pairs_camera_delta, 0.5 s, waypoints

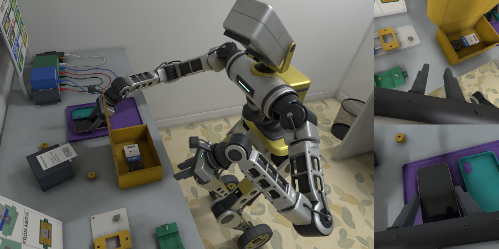R -401 -10 1171, -66 69 31, -33 -64 70, 69. L -20 140 823, -72 38 58, 27 -62 74, 30. Base. Camera 817, 7 -75 -66

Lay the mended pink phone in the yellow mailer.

R: position x=+65 y=-82 z=-24 rotation rx=+0.7 ry=-8.1 rz=-6.9 grip=-10 | L: position x=+0 y=+0 z=+0 | base forward=+0 left=+0 turn_left=+0.0
